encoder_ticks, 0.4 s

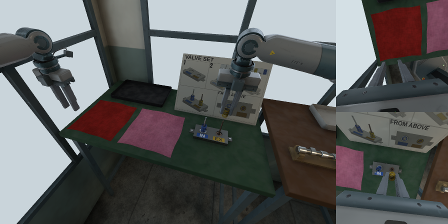R joints 102 62 -91 115 -81 96 -97, 527 -353 147, 1 0 -100, -50 -87 0, 22. L joints 102 36 -98 77 100 -91 9, 710 272 143, 0 0 -100, -53 -85 0, 44. Torso joints 620. Base. Head -13 41. Camera 138 -20 534, 74 -17 -65, -23 -97 0
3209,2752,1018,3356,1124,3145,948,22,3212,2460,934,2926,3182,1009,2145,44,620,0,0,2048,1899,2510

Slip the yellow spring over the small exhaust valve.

3209,2755,1021,3371,1131,3146,961,0,3212,2460,934,2926,3182,1009,2145,44,620,0,0,2048,1900,2510
